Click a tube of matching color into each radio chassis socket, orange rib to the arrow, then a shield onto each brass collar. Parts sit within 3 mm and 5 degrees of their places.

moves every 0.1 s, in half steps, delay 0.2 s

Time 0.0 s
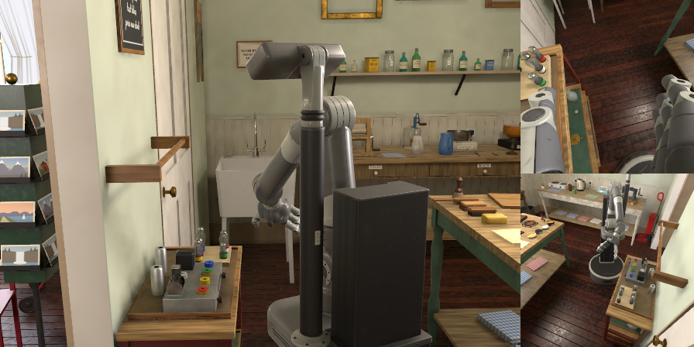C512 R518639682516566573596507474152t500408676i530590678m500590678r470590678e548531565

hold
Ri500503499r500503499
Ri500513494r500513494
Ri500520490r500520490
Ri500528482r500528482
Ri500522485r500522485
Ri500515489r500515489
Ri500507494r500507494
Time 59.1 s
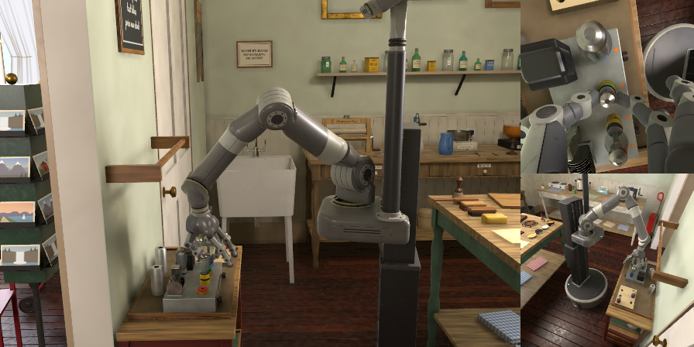C512 R453663668505597523597500476020t500477674i530595676m500521676r470595676e514530616

hold
hold
R502498499t500529486m500457476
R502500499t500510496m500484494e503506487
Rt500499500m500500501e503510483
R502494499t500498500m500502500
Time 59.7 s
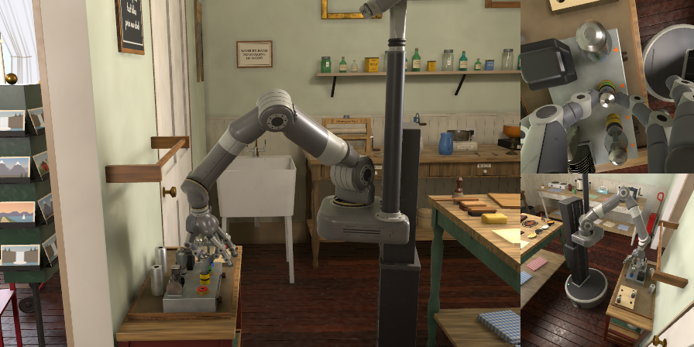C512 R453662668506597523597500476021t500477674i530595676m500521676r470595676e514531615

R501474502500498500500t500498500m500503500
R500448509502496499500t500497500m500504500
R503428528506486499500t500493500i500514493m500509500r500514493
R502424548509478500500t500493501i500520489m500508501r500520489
R502440575511474499500i500520488r500520488
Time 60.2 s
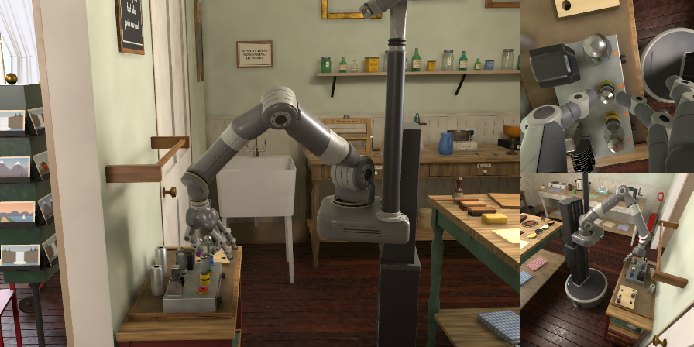C512 R453654669505597525598500479029t500472675i530595676m500525677r470595676e517529613

R501460594513470498500i500515489m500503501r500516489
R502480605513468498500i500511491r500511491
R502490606513468500500t500499500
R504496606513468503500t500499500i500505496r500504496
R504500606513466504500
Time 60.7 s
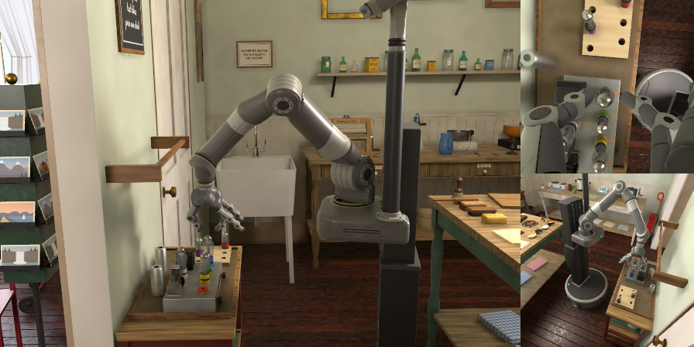C512 R454642693498594535600500507042t500466676i530621660m500532678r470621660e521520621

R504502606513464504500
R503502604513466504500e496476581
R502500597512468505500
R504500592512470505500
R504502583510472506500
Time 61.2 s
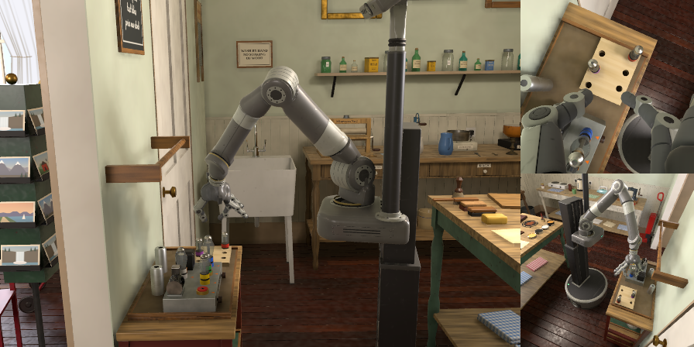C512 R454642722483589542592500539043t500466676i530625657m500532678r470624657e518514639

R502502571508476507500
R504500565505478506500
R505500563505480506500
R501502560505482506500
R502504557505482506500
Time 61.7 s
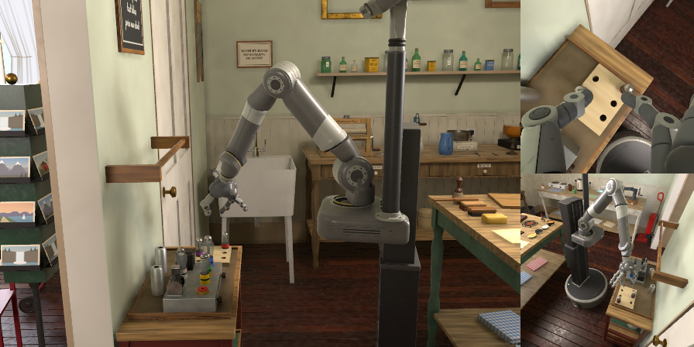C512 R455642742468584543580500560043t500466676i530625657m500532678r470624657e521510663

R502504557505482506500
R503508559505482504500e526506586
R503516559503482505500e523514585
R502522557504482507500
R505530558504480507500
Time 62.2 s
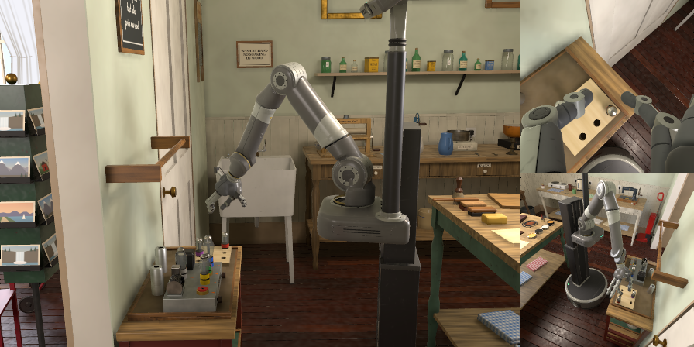C512 R455644759457580541569499573043t500466676i530625657m500532678r470624657e527509685

R503554559505476509500e516544602
R504572552505476509500e505558598
R503572528504480507500
R503554510503488505500
R502528499
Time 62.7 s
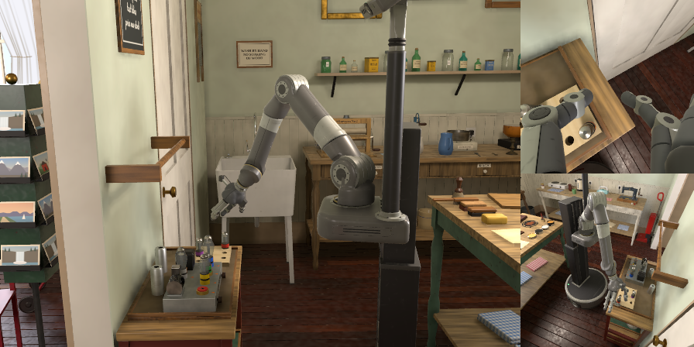C512 R456657773444576534552500585043t500466676i530625657m500532678r470624657e531519710

R501510497500498500500
hold
hold
R504498494501492502500
R507498487501484502500
